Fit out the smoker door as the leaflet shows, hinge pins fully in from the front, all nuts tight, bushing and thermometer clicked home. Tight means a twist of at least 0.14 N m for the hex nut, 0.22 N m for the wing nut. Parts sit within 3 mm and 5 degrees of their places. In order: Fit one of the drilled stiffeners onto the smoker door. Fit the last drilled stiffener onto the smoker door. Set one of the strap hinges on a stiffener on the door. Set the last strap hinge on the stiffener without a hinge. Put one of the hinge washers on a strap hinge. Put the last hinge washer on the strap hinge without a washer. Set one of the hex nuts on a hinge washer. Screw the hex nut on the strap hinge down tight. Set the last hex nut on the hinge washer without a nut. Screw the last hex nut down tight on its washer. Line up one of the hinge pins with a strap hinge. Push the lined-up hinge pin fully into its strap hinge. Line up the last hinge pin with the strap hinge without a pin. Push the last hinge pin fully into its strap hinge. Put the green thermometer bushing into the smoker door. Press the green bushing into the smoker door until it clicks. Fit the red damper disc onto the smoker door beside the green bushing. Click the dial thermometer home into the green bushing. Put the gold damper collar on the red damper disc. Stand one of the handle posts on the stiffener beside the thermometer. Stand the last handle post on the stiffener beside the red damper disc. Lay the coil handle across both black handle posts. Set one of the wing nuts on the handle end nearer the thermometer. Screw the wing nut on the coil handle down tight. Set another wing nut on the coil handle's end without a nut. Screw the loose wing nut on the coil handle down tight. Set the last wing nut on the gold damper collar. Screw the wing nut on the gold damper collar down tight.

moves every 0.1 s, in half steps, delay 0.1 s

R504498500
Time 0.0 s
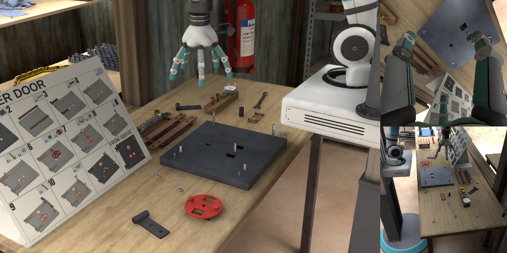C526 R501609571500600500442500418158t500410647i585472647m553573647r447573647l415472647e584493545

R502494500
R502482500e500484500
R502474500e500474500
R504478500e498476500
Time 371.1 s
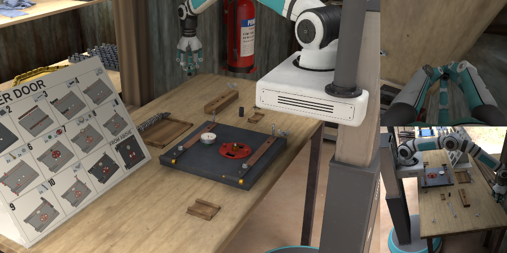C526 R489654708499600500443500582015t500492646i514496644m511515646r488516646l487496645e542549632

B489563500
B488565500
B488567500
B489568500
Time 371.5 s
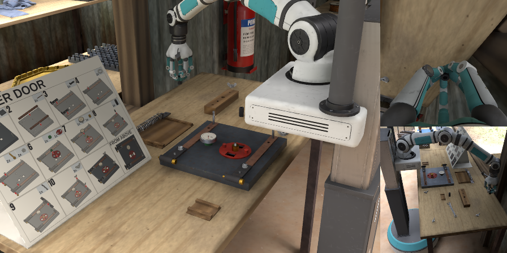C526 R479654682500600500443500582015t500492646i514496644m511515646r488516646l487496644e532549606

B489568500
B489566500
B489564500
B489560500
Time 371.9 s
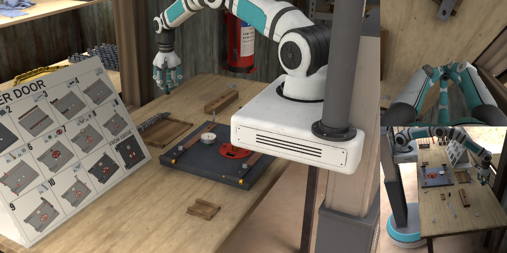C526 R468654654500600500443500582015t500492646i514496644m511515646r488516646l487496644e521550579

B490556500
B491552500
B492547500
B493540500
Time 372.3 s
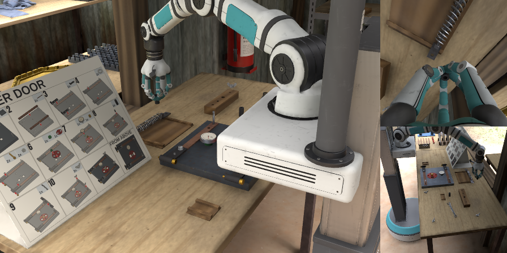C526 R460654631500600500443499582015t500492646i514496644m511515646r488516646l487496644e512549555

B495533500
B496526500
B497519500
B498511500
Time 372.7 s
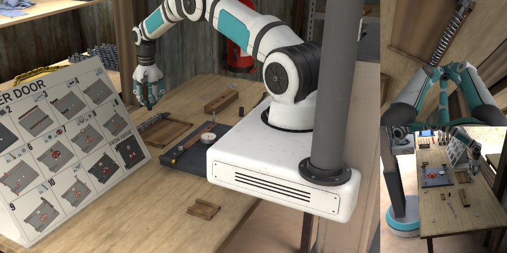C526 R454654618500600500443499582015t500492646i514496644m511515646r488516646l487496644e506550541

hold
hold
R535482491500530500500
R568468476500562500500
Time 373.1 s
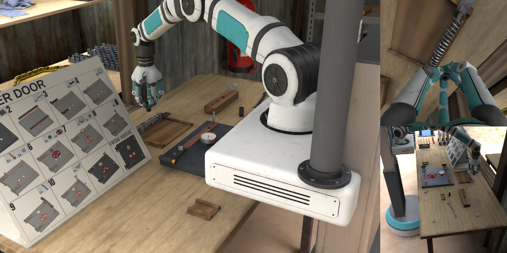C526 R454654617500600500445500584015t500492646i514496644m511515646r488516646l487496644e505550538

R591466468500576502500t501504498m496496497
R597478464500580500500t501505498i498501499m495495497r504496498l503501499
R601484465498580500500t501506497i497501498m495494496r504496497l504501498
R601486465498580500500t501506497i496501498r504495497
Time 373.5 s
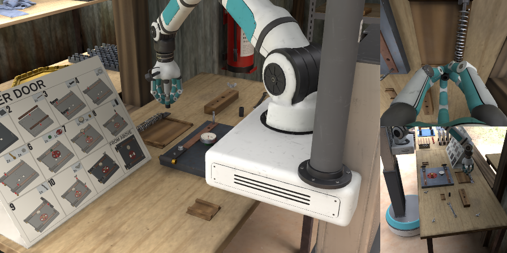C526 R474648610500600501499499600015t500492646i513496644m511515646r488516646l487496644e514532535

R601486467498582500500t501505497
R599484466500582500500t501505497
R599484466500580500500t501505496
R593486466498576498500
